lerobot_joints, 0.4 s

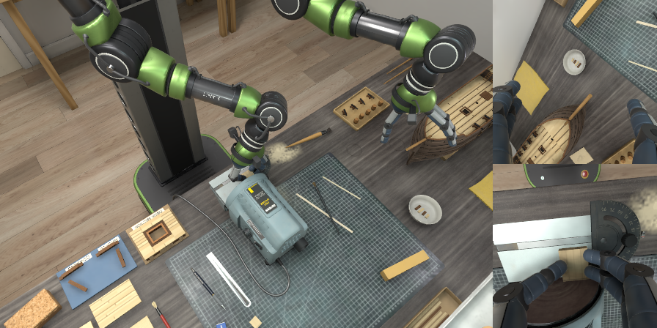R joints -41 15 62 -28 -103 -49, 428 24 96, -1 4 -100, -1 100 4, 19, tips 0 -18 143, 12 19 146, -12 18 146. L joints 15 26 73 11 -110 16, 657 354 253, 45 12 -88, -75 -49 -45, 126, tips 0 75 145, 12 -74 147, -12 -74 147. Torso joints 842. Base. Camera 809 -265 934, -42 31 -85, 59 81 0
{"right_j1.pos": -41.3, "right_j2.pos": 15.4, "right_j3.pos": 62.1, "right_j4.pos": -28.2, "right_j5.pos": -102.9, "right_j6.pos": -49.2, "right_grip.pos": 15, "right_thumb_x.pos": 0.0, "right_thumb_y.pos": -18.0, "right_thumb_z.pos": 143.1, "right_index_x.pos": 11.5, "right_index_y.pos": 18.6, "right_index_z.pos": 145.5, "right_middle_x.pos": -11.5, "right_middle_y.pos": 18.5, "right_middle_z.pos": 146.0, "left_j1.pos": 14.8, "left_j2.pos": 26.5, "left_j3.pos": 72.7, "left_j4.pos": 10.9, "left_j5.pos": -109.5, "left_j6.pos": 16.3, "left_grip.pos": 100, "left_thumb_x.pos": 0.0, "left_thumb_y.pos": 75.2, "left_thumb_z.pos": 145.4, "left_index_x.pos": 11.5, "left_index_y.pos": -74.1, "left_index_z.pos": 146.5, "left_middle_x.pos": -11.5, "left_middle_y.pos": -74.1, "left_middle_z.pos": 146.5, "t1.pos": 842.5, "forward.pos": 0.0, "left.pos": 0.0, "turn_left.pos": 0.0}

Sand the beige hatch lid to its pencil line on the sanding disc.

{"right_j1.pos": -41.7, "right_j2.pos": 8.4, "right_j3.pos": 71.8, "right_j4.pos": -28.5, "right_j5.pos": -105.3, "right_j6.pos": -50.1, "right_grip.pos": 3, "right_thumb_x.pos": 0.0, "right_thumb_y.pos": 3.5, "right_thumb_z.pos": 133.3, "right_index_x.pos": 11.5, "right_index_y.pos": 0.1, "right_index_z.pos": 137.9, "right_middle_x.pos": -11.5, "right_middle_y.pos": -0.3, "right_middle_z.pos": 138.3, "left_j1.pos": 14.9, "left_j2.pos": 26.3, "left_j3.pos": 73.1, "left_j4.pos": 11.0, "left_j5.pos": -109.7, "left_j6.pos": 16.3, "left_grip.pos": 100, "left_thumb_x.pos": 0.0, "left_thumb_y.pos": 75.2, "left_thumb_z.pos": 145.4, "left_index_x.pos": 11.5, "left_index_y.pos": -74.1, "left_index_z.pos": 146.5, "left_middle_x.pos": -11.5, "left_middle_y.pos": -74.1, "left_middle_z.pos": 146.5, "t1.pos": 842.5, "forward.pos": 0.3, "left.pos": 0.0, "turn_left.pos": 0.0}
